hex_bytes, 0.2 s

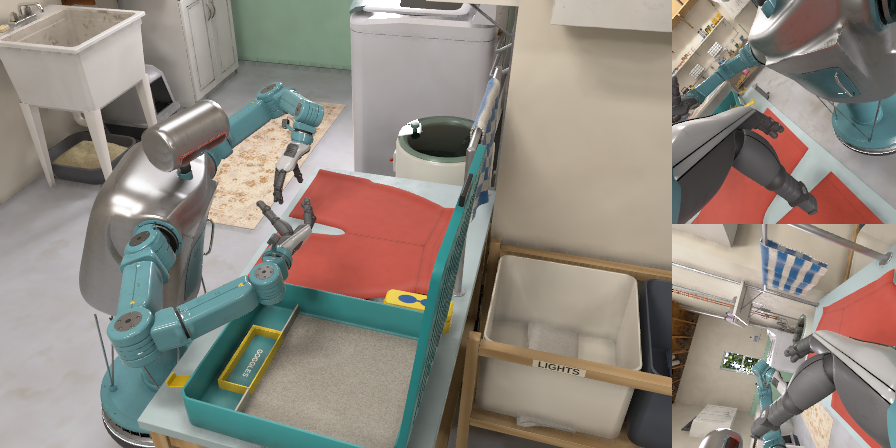R -148 813 1242, -35 -38 86, 83 31 47, 96, tips 15 -12 123, 21 106 124, 4 106 125. L -170 980 1579, 0 100 0, 50 0 87, 96, tips 15 12 123, 21 -106 124, 4 -106 125. Base. Camera 1893, -2 57 82, 100 4 0

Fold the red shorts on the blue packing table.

80A8027FF7FF80880B000800800800800800800800800800800800800800800800000800800800800800800800800800800800800
